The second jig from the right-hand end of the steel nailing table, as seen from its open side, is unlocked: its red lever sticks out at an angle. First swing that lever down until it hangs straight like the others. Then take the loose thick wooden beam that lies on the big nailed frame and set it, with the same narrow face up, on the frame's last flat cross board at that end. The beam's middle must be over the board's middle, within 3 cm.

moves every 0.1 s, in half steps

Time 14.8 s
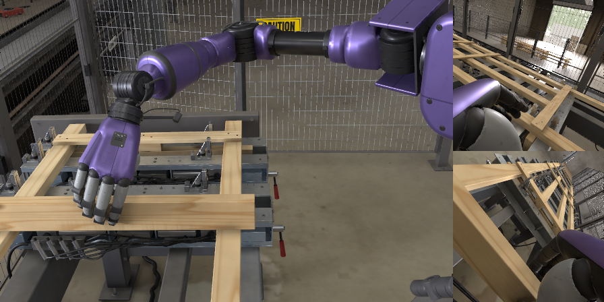C528 R417682509468595501499501400032t527551717i537609720m507609719r478608712l451606691e514605637 L558645376441564550567504574168t526518716i537318718m507317719r478316713l451319680e706693370

R502418543
R505400555
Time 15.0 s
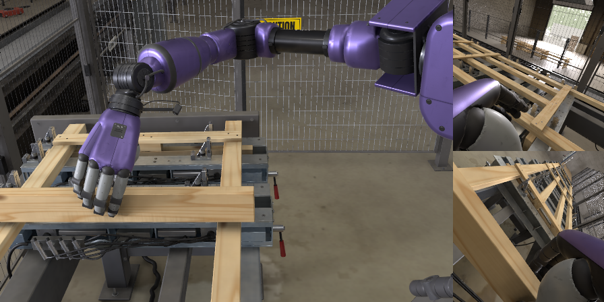C528 R417676514468595501498501400032t528551718i537609720m507608720r478607712l451605691e516603640 L558645376441564550567504574168t526518716i537318718m507317719r478316713l451319680e705693370

R507410561
R504440548
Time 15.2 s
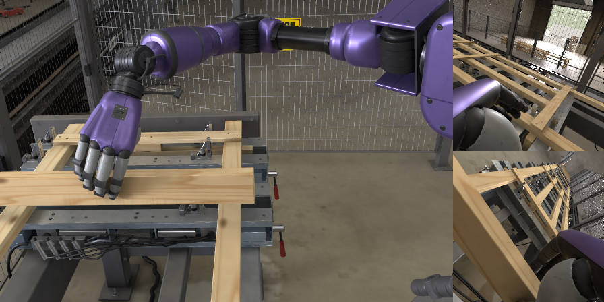C528 R417666521467594501498500400032t528551718i537609720m507608720r478607712l451605691e519600644 L558645376441564550567504574168t526518716i537318718m507317719r478316713l451319680e706692370

R502470523
hold
